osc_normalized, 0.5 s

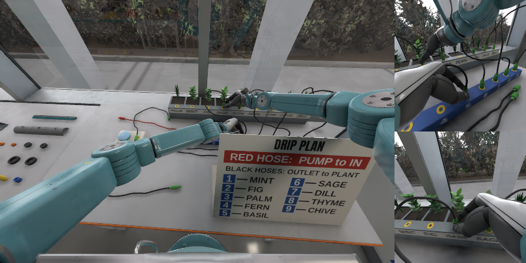R 703 -139 103, 16 72 -68, 97 -25 -4, 1, tips 13 35 124, 16 57 126, 7 45 63. L 540 -199 56, -8 -66 -75, -96 24 -10, 1, tips 17 -35 125, 17 -56 126, 7 -45 62. Base. Head 0 50. Camera 146 1 553, 64 0 -76, 0 -100 0

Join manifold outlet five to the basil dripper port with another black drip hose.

[0.006, -0.001, 0.022, 0.000, 0.000, 0.000, 0.90, -0.021, -0.168, 0.062, -0.031, 0.168, 0.072, 0.000, 0.000, 0.000, 0.001, -0.003, 0.017, 0.000, 0.000, 0.000, 0.79, -0.022, 0.204, 0.066, -0.037, -0.223, 0.078, 0.001, 0.005, 0.063, 0.000, 0.000, 0.000, 0.000, 0.000]
